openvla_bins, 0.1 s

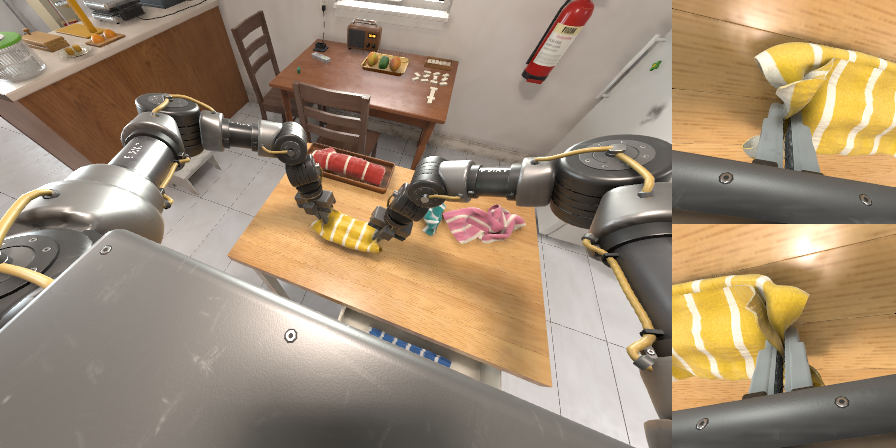R 131 41 711, -22 44 87, 90 43 1, 4. L -41 -16 747, 23 59 77, 90 17 -39, 4. Base. Camera 1520, 0 -54 -84

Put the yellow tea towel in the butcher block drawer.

128 125 123 129 126 129 0 128 125 124 127 130 126 0 128 128 128
